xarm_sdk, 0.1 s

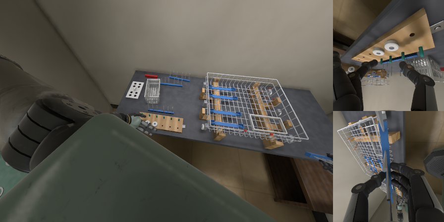R 488 -446 290, 46 46 -76, -78 -20 -60, 9, tips 0 -15 145, 23 12 146, 0 12 147, -23 12 147. L 326 330 76, 61 -26 -75, 39 92 0, 50, tips 0 35 145, 23 -103 129, 0 -33 147, -23 -103 129. Base. Camera 110 36 733, 45 28 -85, 54 -84 0
right.set_servo_cartesian([488.4, -445.5, 289.5, -141.8, 15.1, -63.7])
right.set_gripper_position(63)
right.move_thumb(0.0, -15.2, 144.5)
right.move_index(23.0, 11.7, 146.0)
right.move_middle(0.0, 11.8, 147.0)
right.move_ring(-23.0, 11.8, 146.8)
left.set_servo_cartesian([325.9, 330.4, 75.8, -180.0, 41.5, 157.2])
left.set_gripper_position(336)
left.move_thumb(0.0, 34.7, 144.8)
left.move_index(23.0, -103.0, 128.6)
left.move_middle(0.0, -32.9, 146.7)
left.move_ring(-23.0, -103.0, 128.6)
base.move(0.0, 0.0, 0.0)

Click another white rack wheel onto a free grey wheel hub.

right.set_servo_cartesian([489.0, -445.4, 289.4, -141.8, 15.1, -63.7])
right.set_gripper_position(0)
right.move_thumb(0.0, -3.4, 139.8)
right.move_index(23.0, 4.0, 143.1)
right.move_middle(0.0, 5.9, 145.0)
right.move_ring(-23.0, 4.7, 143.7)
left.set_servo_cartesian([324.8, 332.8, 71.4, -179.8, 41.6, 157.3])
left.set_gripper_position(338)
left.move_thumb(0.0, 34.2, 145.0)
left.move_index(23.0, -102.8, 128.8)
left.move_middle(0.0, -32.6, 146.8)
left.move_ring(-23.0, -102.8, 128.8)
